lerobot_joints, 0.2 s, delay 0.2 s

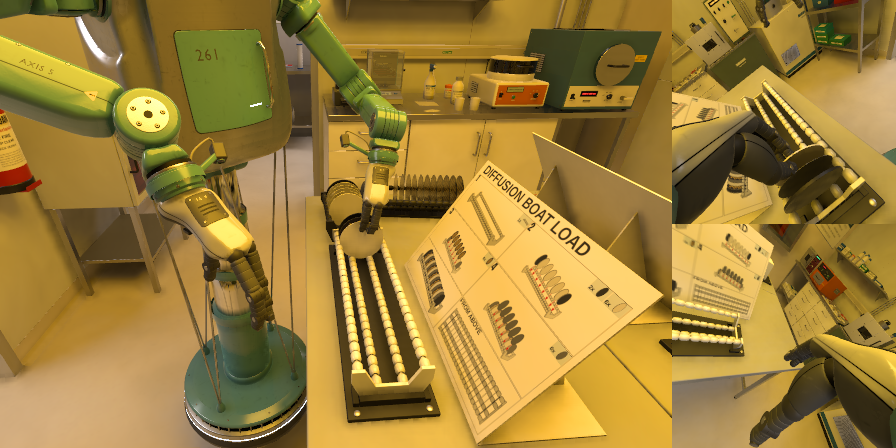R joints 85 56 -113 106 36 -48 79, 487 -274 212, 0 0 -100, 100 0 0, 96, tips 15 -12 123, 21 106 124, 4 106 125. L joints 30 31 -50 93 51 -62 -3, 406 109 119, -21 -1 -98, -67 73 14, 3, tips 15 -38 124, 20 -56 125, 4 -56 125. Torso joints 519. Base. Camera 818 -456 517, -57 65 -50, 75 66 1
{"right_j1.pos": 84.5, "right_j2.pos": 55.6, "right_j3.pos": -113.4, "right_j4.pos": 106.4, "right_j5.pos": 36.1, "right_j6.pos": -48.2, "right_j7.pos": 78.5, "right_grip.pos": 100, "right_thumb_x.pos": 15.0, "right_thumb_y.pos": -12.0, "right_thumb_z.pos": 123.1, "right_index_x.pos": 21.2, "right_index_y.pos": 105.6, "right_index_z.pos": 124.3, "right_middle_x.pos": 4.0, "right_middle_y.pos": 106.3, "right_middle_z.pos": 125.3, "left_j1.pos": 29.6, "left_j2.pos": 30.6, "left_j3.pos": -50.0, "left_j4.pos": 93.3, "left_j5.pos": 51.4, "left_j6.pos": -61.9, "left_j7.pos": -3.3, "left_grip.pos": 4, "left_thumb_x.pos": 14.7, "left_thumb_y.pos": -37.6, "left_thumb_z.pos": 124.1, "left_index_x.pos": 20.4, "left_index_y.pos": -55.7, "left_index_z.pos": 124.9, "left_middle_x.pos": 4.1, "left_middle_y.pos": -56.2, "left_middle_z.pos": 125.0, "t1.pos": 519.0, "forward.pos": 0.0, "left.pos": 0.0, "turn_left.pos": 0.0}

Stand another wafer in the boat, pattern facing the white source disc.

{"right_j1.pos": 84.5, "right_j2.pos": 55.6, "right_j3.pos": -113.4, "right_j4.pos": 106.4, "right_j5.pos": 36.1, "right_j6.pos": -48.2, "right_j7.pos": 78.5, "right_grip.pos": 100, "right_thumb_x.pos": 15.0, "right_thumb_y.pos": -12.0, "right_thumb_z.pos": 123.1, "right_index_x.pos": 21.2, "right_index_y.pos": 105.6, "right_index_z.pos": 124.3, "right_middle_x.pos": 4.0, "right_middle_y.pos": 106.3, "right_middle_z.pos": 125.3, "left_j1.pos": 30.1, "left_j2.pos": 30.5, "left_j3.pos": -49.9, "left_j4.pos": 93.7, "left_j5.pos": 51.5, "left_j6.pos": -62.6, "left_j7.pos": -3.0, "left_grip.pos": 6, "left_thumb_x.pos": 14.7, "left_thumb_y.pos": -35.0, "left_thumb_z.pos": 124.1, "left_index_x.pos": 20.4, "left_index_y.pos": -56.0, "left_index_z.pos": 124.9, "left_middle_x.pos": 4.2, "left_middle_y.pos": -56.3, "left_middle_z.pos": 125.0, "t1.pos": 519.0, "forward.pos": -0.1, "left.pos": 0.1, "turn_left.pos": 0.0}
